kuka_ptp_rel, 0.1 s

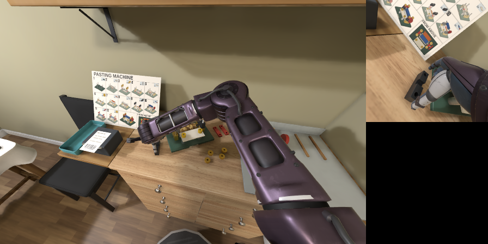R joints 100 8 -119 99 57 -70 111, 516 53 49, -1 0 -100, 99 -12 -1, 61, tips 12 -10 103, 13 89 103, 5 37 62, -8 34 55, -18 32 50. Torso joints 698. Base. Camera 134 -14 525, 72 -12 -68, -16 -99 0

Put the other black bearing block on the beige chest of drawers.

PTP_REL {A1 2.37, A2 1.56, A3 1.27, A4 0.97, A5 2.35, A6 -0.50, A7 -2.06}
GRIP(60.7)
